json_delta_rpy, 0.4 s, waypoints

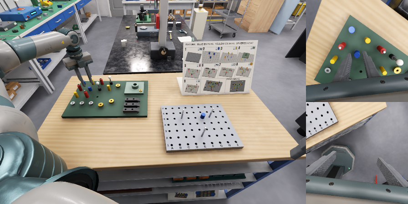R 453 -260 224, 0 0 -100, 0 -100 0, 128. L 494 716 70, 0 0 -100, 96 -29 0, 34. Base. Head 31 45. Camera 124 43 574, 61 36 -71, 51 -86 0

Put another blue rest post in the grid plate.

{"right": {"position": {"x": -0.1, "y": -0.2, "z": 0.0}}, "left": {"position": {"x": -1.9, "y": -4.7, "z": -33.4}}, "base": {"forward": 0.1, "left": -0.1, "turn_left": 0.0}}
